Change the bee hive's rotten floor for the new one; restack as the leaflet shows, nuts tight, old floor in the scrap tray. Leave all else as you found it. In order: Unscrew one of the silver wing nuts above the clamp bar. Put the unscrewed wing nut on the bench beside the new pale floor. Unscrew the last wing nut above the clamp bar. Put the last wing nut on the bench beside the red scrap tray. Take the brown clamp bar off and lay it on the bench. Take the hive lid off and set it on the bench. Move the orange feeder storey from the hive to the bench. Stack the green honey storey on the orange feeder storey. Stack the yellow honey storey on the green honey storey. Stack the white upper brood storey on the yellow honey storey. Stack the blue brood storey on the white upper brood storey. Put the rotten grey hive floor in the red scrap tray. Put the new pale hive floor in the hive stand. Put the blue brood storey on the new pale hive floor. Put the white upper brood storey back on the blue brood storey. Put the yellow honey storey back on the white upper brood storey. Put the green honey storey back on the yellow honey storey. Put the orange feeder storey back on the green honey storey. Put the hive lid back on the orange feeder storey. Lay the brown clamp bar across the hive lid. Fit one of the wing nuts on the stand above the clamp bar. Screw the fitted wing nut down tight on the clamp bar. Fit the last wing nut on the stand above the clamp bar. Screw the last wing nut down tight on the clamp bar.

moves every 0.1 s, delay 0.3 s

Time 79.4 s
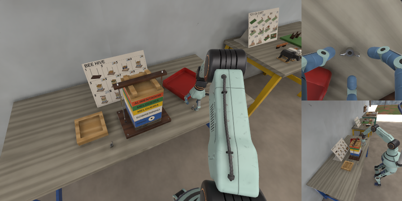C547 R569679409500600501418501442061t500461647i533519647m467520647e552561343

R472446493499524500500
R471446493499524501500
R470447492499524501500
R469448492499524501500
R468448492499524500500
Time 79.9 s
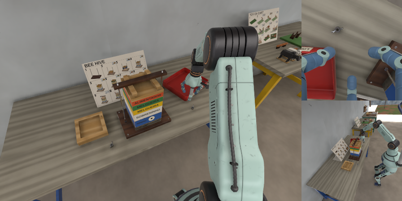C547 R555650405501600501402501482062t500461647i534520647m467520647e543542331

R466449492499524500500
R465450492500524501500
R465452493500524501500
R462453493499525501500
R456460493499526501500
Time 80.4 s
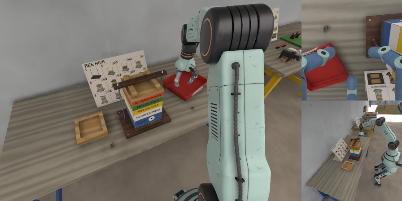C547 R537622401501600501404500527062t500461647i534520647m467520647e535529318

R449467493499527501500
R444478492499526501500
R442487492500525501500
R443495493500524500500
R447500493499522500500
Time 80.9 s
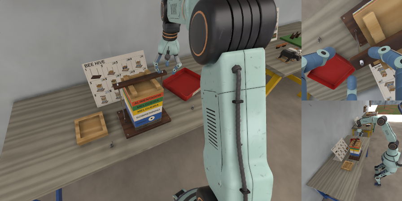C547 R512602397500600500428500569062t500461647i534520647m467520647e527526312

R456504495500517501500
R470506497500512501500
R486504498
R496502499500502501500
hold
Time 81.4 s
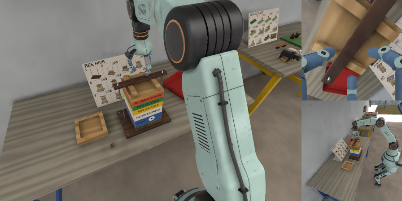C547 R486602394501600500457500590062t500461647i534520647m467520647e518529313

hold
R501511501
R502523501
R502527500
R501522500
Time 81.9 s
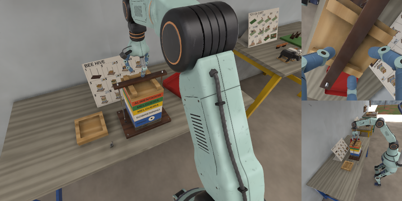C547 R485604394500600500459500591062t500461647i534520647m467520647e517529314

R500513500
R500504500500499500500
hold
hold
Rt500506500i494497500m505497500
